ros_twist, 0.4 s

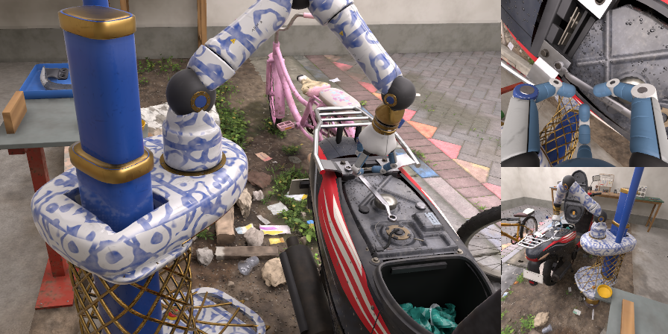R 390 -294 82, 18 28 -94, -52 -79 -33, 30, tips 0 -23 132, 20 11 132, -20 12 133. Base. Camera -671 -775 705, 68 55 -49, 64 -76 3

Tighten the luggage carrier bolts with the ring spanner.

twist: {linear: {x: 0.009, y: 0.015, z: 0.000}, angular: {x: 0.05, y: -0.02, z: -0.01}}
gripper: {position: 0.030}
thumb: {thumb_x: 0.000, thumb_y: 0.000, thumb_z: 0.000}
index: {index_x: 0.000, index_y: 0.000, index_z: 0.000}
middle: {middle_x: 0.000, middle_y: 0.000, middle_z: 0.000}
cmd_vel: {linear: {x: 0.000, y: 0.000}, angular: {z: 0.000}}
